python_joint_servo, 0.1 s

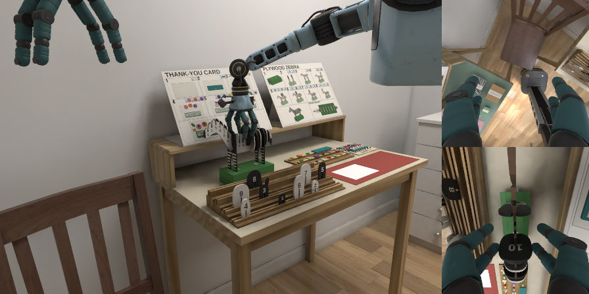R joints 88 50 -112 72 -84 68 -129, 540 -354 184, -1 0 -100, 87 -50 -1, 68, tips 19 -42 131, 19 42 131, -19 35 131, -19 -35 131. L joints 120 57 -107 89 -74 98 -59, 497 320 447, 0 0 -100, 0 -100 0, 112, tips 19 66 131, 19 -66 131, -19 -66 131, -19 66 131. Torso joints 850. Base. Camera 107 634 427, 45 -85 -26, -89 -45 -4
right.servo_j([1.535, 0.873, -1.953, 1.259, -1.459, 1.180, -2.253])
right.gripper.move(0.068)
right.move_thumb(0.019, -0.042, 0.131)
right.move_index(0.019, 0.042, 0.131)
right.move_middle(-0.019, 0.035, 0.131)
right.move_ring(-0.019, -0.035, 0.131)
left.servo_j([2.092, 0.996, -1.869, 1.561, -1.295, 1.718, -1.027])
left.gripper.move(0.112)
left.move_thumb(0.019, 0.066, 0.131)
left.move_index(0.019, -0.066, 0.131)
left.move_middle(-0.019, -0.066, 0.131)
left.move_ring(-0.019, 0.066, 0.131)
torso.move(0.850)
base.move(0.000, 0.000, 0.000)

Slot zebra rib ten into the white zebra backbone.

right.servo_j([1.509, 0.860, -1.955, 1.237, -1.461, 1.155, -2.259])
right.move_middle(-0.019, 0.027, 0.130)
right.move_ring(-0.019, -0.028, 0.130)
left.servo_j([2.092, 0.995, -1.869, 1.560, -1.295, 1.718, -1.027])
